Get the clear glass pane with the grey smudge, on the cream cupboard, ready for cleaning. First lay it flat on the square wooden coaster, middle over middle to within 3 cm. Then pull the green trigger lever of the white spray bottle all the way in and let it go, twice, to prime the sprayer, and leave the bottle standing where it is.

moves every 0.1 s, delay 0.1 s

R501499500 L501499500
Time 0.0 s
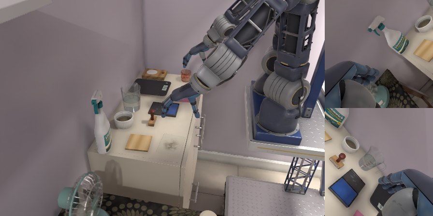C533 R537630533500600500402500522081t513490603i518589604m503590605r489590602e622528524 L514619423500600500598500478081t513510603i518411604m503411605r489410602e596530452

R501497500 L501497500
R501490500e500491500 L501490500e500491500
R501482500e500482500 L502482500e500482500
R502475500e502478500 L502476500e501478500
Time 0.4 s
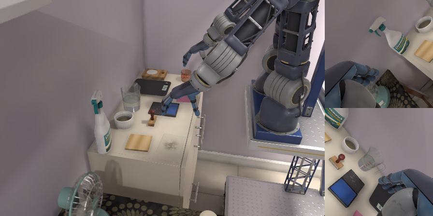C533 R537627533500600500402500522081t513490603i518589604m503590605r489590602e623527524 L514615423500600500598500478081t513510603i518411604m503411605r489410602e596528452

R502472500e506479501 L501473500e502479501
R501476500e503480501 L501476500e501479501
R501479500e500480500 L501479500e500480500
R502479501e500480500 L501479500e500480500
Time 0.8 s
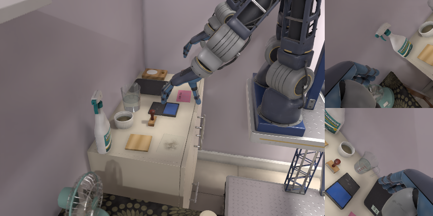C533 R537617533500600500402500522081t513490603i518589604m503590605r489590602e624518524 L514605423500600500598500478081t513510603i518411604m503411605r489410602e597519453

R502480500e499480500 L502481500e499480500
R501487500e494481499 L502487500e497481498
R501495500e494489499
hold
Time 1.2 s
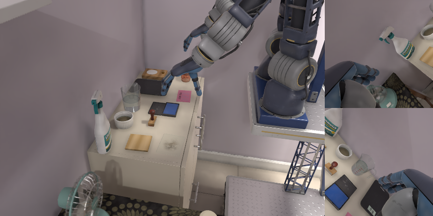C533 R537610533500600500402500522081t513490603i518589604m503590605r489590602e623509524 L514598422500600500598500478081t513510603i518411604m503411605r489410602e596510452

L501499500
hold
hold
L501499500
L500503501500499499500
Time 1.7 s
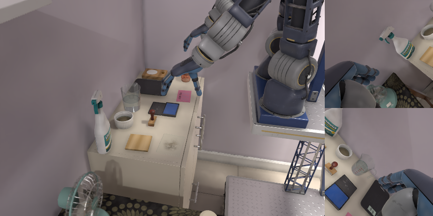C533 R537610533500600500402500522081t513490603i518589604m503590605r489590602e622508524 L514599422500600500598500478081t513510603i518411604m503411605r489410602e596510452

L499513501499498496500
L498524502498497493500
L496534504496495491500
L494542506494494489500
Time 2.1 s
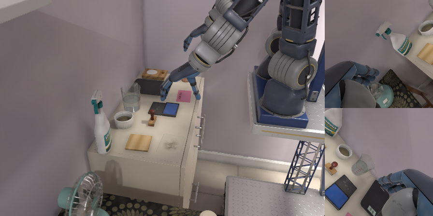C533 R537610533500600500402500522081t513490603i518589604m503590605r489590602e622508524 L513605423506600499598494481081t513510603i518411604m503411605r489410602e592511451

L492549509493494490500
L490553513492495492500e458516496
L489556518491496494500e455520499
L487556525491498498500e452524504
